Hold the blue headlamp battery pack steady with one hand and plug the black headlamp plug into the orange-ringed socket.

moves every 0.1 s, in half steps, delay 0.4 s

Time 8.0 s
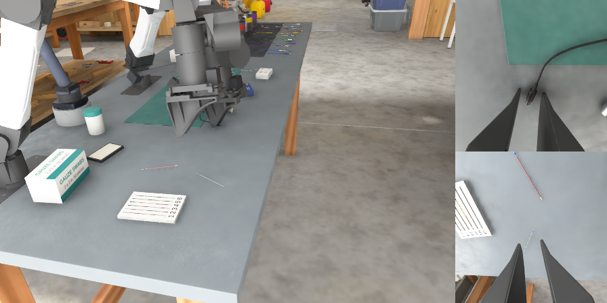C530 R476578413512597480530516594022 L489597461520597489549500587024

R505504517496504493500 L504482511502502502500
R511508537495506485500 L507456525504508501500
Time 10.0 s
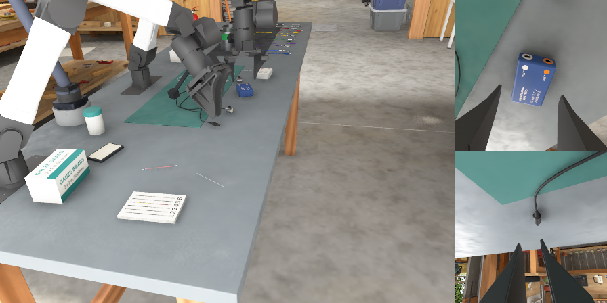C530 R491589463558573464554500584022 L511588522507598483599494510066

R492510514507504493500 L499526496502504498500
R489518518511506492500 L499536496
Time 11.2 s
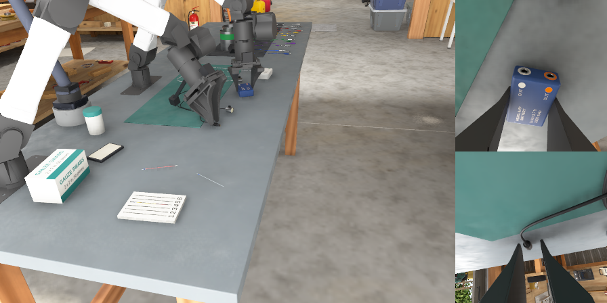C530 R489595468561572466557490581022 L511596522508598483599493508044

R490518500497498507478
hold
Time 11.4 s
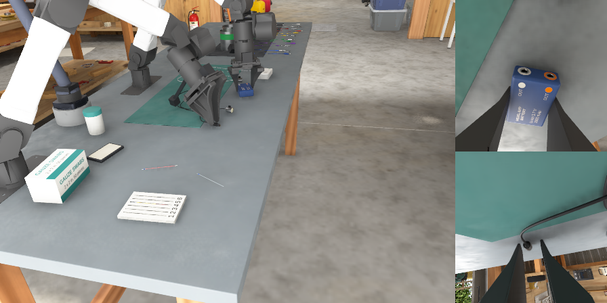C530 R489595468561572466557490581022 L511596522509598483599493508044

hold
hold
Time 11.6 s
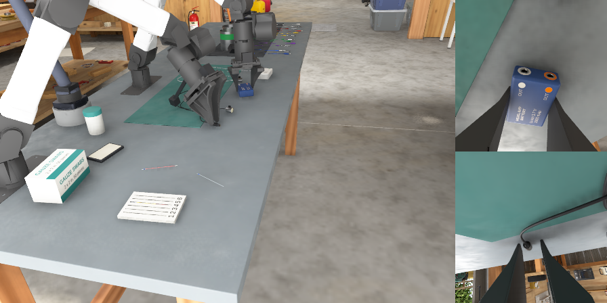C530 R489595467561572466558490581022 L511596522509598483599493508044

hold
hold
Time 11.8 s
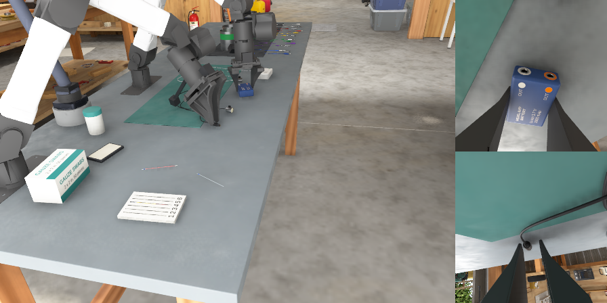C530 R489595468561572466557490581009 L511596522509598483599493508044

R495490507504498501500 L496494503495490507500
R498462521512498498500 L493484507489476514500
R496450550534496495500 L495484505480458524500
R492450583555494491500 L496490501473442530500
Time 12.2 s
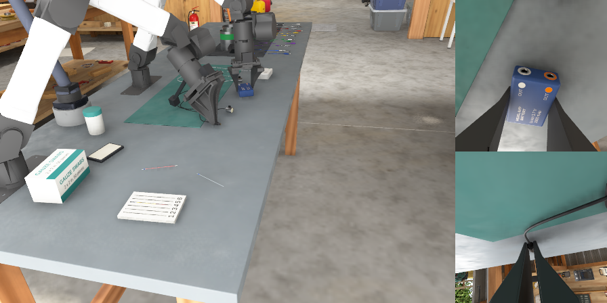C530 R489595468560572466557491581007 L511596522509598483599493508044

R492460605567492489500 L495494497472432534500
R495470611569488490500 L493494493472430536500
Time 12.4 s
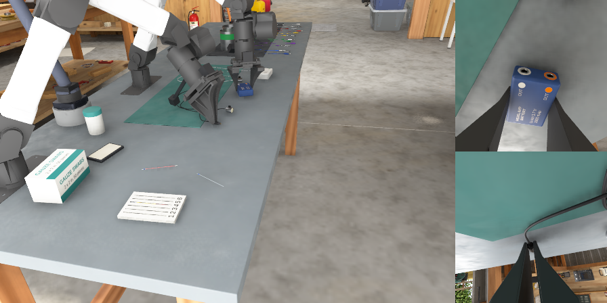C530 R489594468561572467557489581007 L511595522506598482599496512044

R499478608570486492500 L492494491473430538500
R498480602568482493500 L492492491473430538500
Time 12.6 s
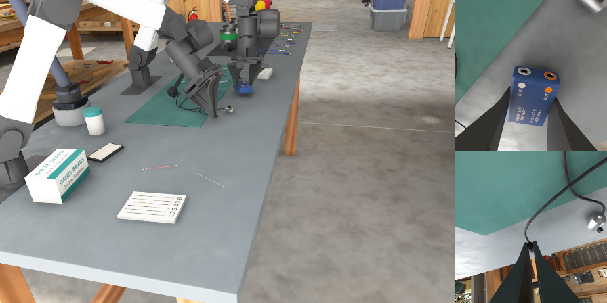C530 R488590474562575477556478580007 L510594523501597475596507528044

R493478597566480493500 L494490491473430540500
R490474594564476494500 L498486488473430540500
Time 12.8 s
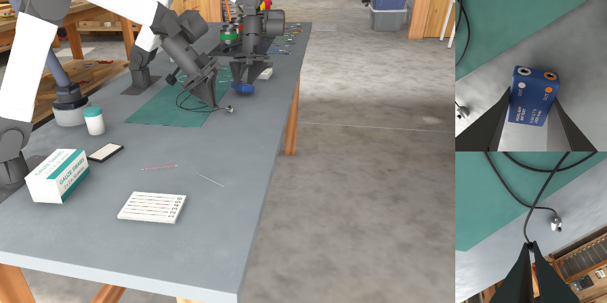C530 R488586485565576497552458574007 L509594522496594466585521548044

R492472585562476492500 L498482488475432540500
R495480578558476493500 L498478488477436537500
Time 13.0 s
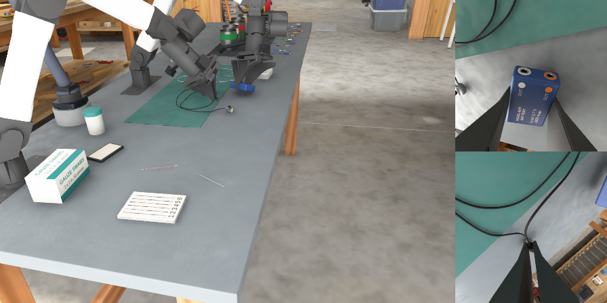C530 R488585495567572518548440564007 L508594522494590456568536564044

R501490565548476495500 L496478489478444533500
R505498548534480497500 L496478491483454526500
